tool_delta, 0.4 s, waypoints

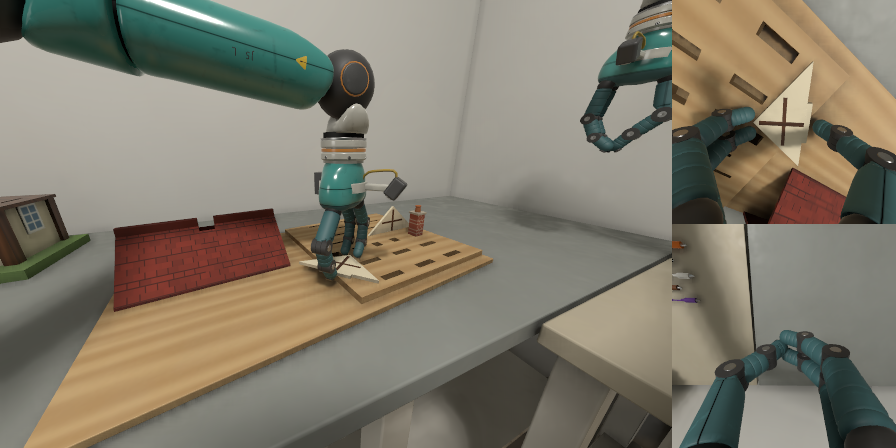R 463 -14 398, -1 100 2, -48 -3 88, 0, tips 0 -5 144, 12 4 146, -12 4 146. L 10 160 309, 0 100 0, -43 0 -91, 60, tips 0 40 138, 12 -38 139, -12 -38 139. Base. Head -9 18. Camera 187, 0 31 95, 100 0 0

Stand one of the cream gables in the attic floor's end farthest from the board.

R500500500t500501500i500498499m500499500 L500500507500500500488t500495493i500508492m500508492 B500500500 E499500
